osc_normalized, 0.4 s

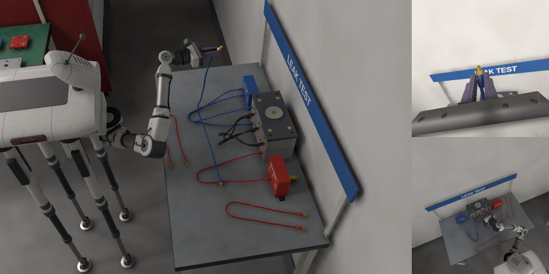R 754 55 614, 99 16 -7, 16 -99 0, 16. Base. Camera 513 -1250 1621, 9 64 -76, 99 -16 -2

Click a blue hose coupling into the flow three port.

[-0.035, 0.189, -0.061, -0.005, 0.015, 0.001, 1.00, 0.000, 0.000, 0.000]
